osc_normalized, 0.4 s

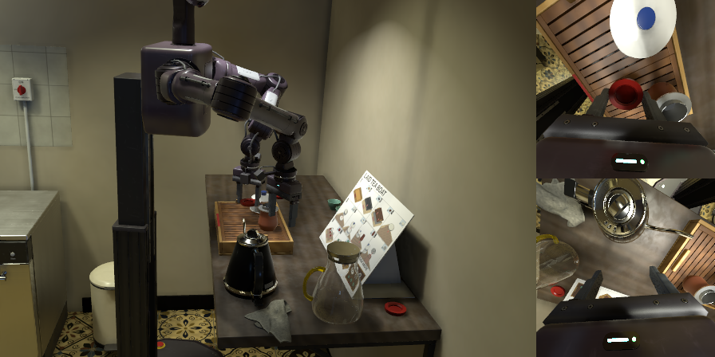R 397 -227 1052, 0 0 -100, -63 77 0, 85. L 276 87 979, 0 0 -100, 94 -35 0, 58. Base. Camera 379 -1665 1640, -2 95 -31, 100 4 6

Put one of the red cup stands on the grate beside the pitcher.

[0.000, -0.004, -0.001, 0.000, 0.000, 0.000, -0.54, -0.163, -0.474, -0.227, 0.000, 0.000, 0.000, 0.09, 0.000, 0.000, 0.000]
